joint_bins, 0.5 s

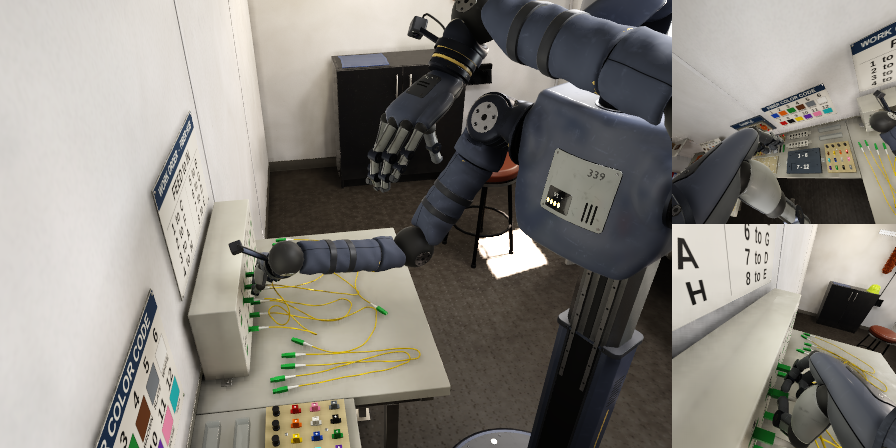R joints 25 12 7 80 -39 -96 111, 552 -492 1032, 35 -27 -90, -52 -86 5, 0, tips 18 35 107, 19 56 109, 6 45 62, -10 43 56, -21 42 51. L joints 129 5 -83 93 92 -97 88, 433 -86 1471, 0 0 -100, -100 0 0, 96, tips 15 12 123, 21 -106 124, 4 -106 125, -13 -107 122, -28 -104 102. Torso joints 911. Base. Camera 863 419 1787, -44 -73 -53, -84 54 -5

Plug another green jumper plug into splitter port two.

116 127 132 144 138 133 120 18 128 126 128 127 132 128 128 128 131 128 126 130 128 127 130 128 128 128 128 128 128 128 255 128 128 128 128 128 128 128 128 128 128 128 128 128 128 128 128 128 128 128
